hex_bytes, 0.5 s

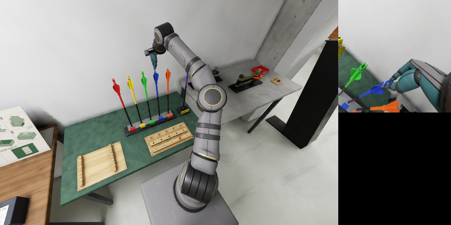R -79 365 646, -1 100 2, -43 -2 90, 0, tips 13 31 105, 14 47 106, 6 37 57. Base. Camera 825, 0 76 65, 100 0 0

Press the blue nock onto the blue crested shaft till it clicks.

7E3748890800800800FFF800800800800800800800800800800800800
